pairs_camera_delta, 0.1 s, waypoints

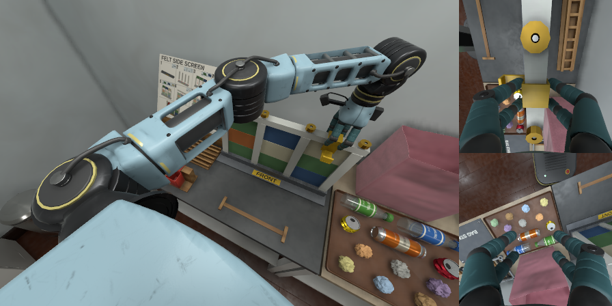R 455 151 266, 0 61 79, -68 -58 45, 55, tips 19 -36 131, 19 35 131, -19 36 131, -19 -36 131. L 321 -44 492, 1 62 79, 45 -71 55, 34, tips 19 26 130, 19 -25 131, -19 -25 131, -19 25 131. Base. Head 39 52. Camera 664, 0 -62 -79

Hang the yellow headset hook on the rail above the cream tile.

R: position x=+0 y=+0 z=+0 grip=+1 thumb thumb_x=+0 thumb_y=+0 thumb_z=+0 index index_x=+0 index_y=+0 index_z=+0 middle middle_x=+0 middle_y=+0 middle_z=+0 ring ring_x=+0 ring_y=+0 ring_z=+0 | L: position x=+0 y=+2 z=+2 rotation rx=+0.0 ry=-0.1 rz=+0.2 grip=-14 thumb thumb_x=+0 thumb_y=-6 thumb_z=-2 index index_x=+0 index_y=+11 index_z=-3 middle middle_x=+0 middle_y=+11 middle_z=-3 ring ring_x=+0 ring_y=-11 ring_z=-3 | base forward=+0 left=+0 turn_left=+0.0
